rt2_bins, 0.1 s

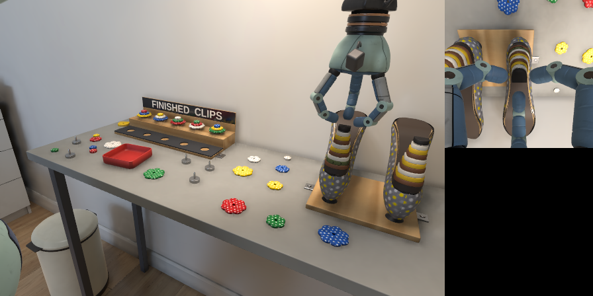R 441 -477 989, -1 0 -100, 52 85 0, 31, tips 0 -24 132, 20 12 132, -20 12 132. Base. Camera -83 -496 1136, 81 42 -40, 47 -88 2

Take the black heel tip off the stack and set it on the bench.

0 128 128 125 128 128 128 199 128 128 128 128 128 128 128 128 128 128 128 128
